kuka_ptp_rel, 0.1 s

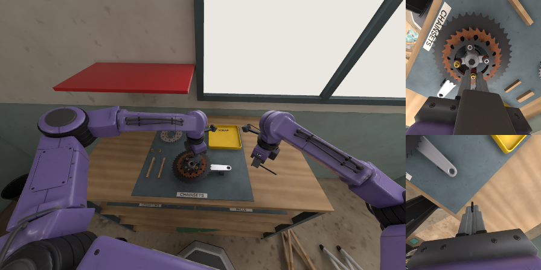R joints 79 41 108 108 -48 -129 -131, 470 -129 123, 0 0 -100, 89 -45 0, 4. L joints 107 39 71 107 -52 -94 -138, 470 122 86, 0 0 -100, 78 62 0, 15. Torso joints 730. Base. Head 13 46. Camera 129 17 597, 68 15 -72, 22 -98 0

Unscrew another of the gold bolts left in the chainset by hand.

R: GRIP(0.0)
L: PTP_REL {A1 0.06, A2 -0.04, A3 -0.12, A4 -0.02, A5 -0.03, A6 0.11, A7 0.34}
L: GRIP(0.2)
